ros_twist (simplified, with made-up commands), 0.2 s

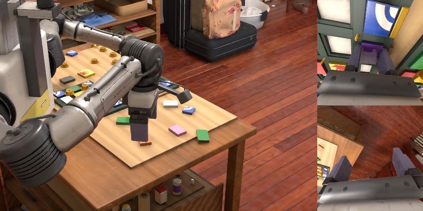R 460 -202 358, 0 0 -100, 0 -100 0, 94. L 234 602 35, 0 0 -100, -65 -76 0, 39. Base. Camera 684 -1209 991, -16 86 -49, 98 18 -1

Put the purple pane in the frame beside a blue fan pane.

right_twist: {linear: {x: 0.000, y: 0.000, z: 0.000}, angular: {x: 0.00, y: 0.00, z: 0.00}}
right_gripper: {position: 0.094}
left_twist: {linear: {x: 0.000, y: 0.000, z: 0.000}, angular: {x: 0.00, y: 0.00, z: 0.00}}
left_gripper: {position: 0.054}
cmd_vel: {linear: {x: 0.000, y: 0.000}, angular: {z: 0.00}}
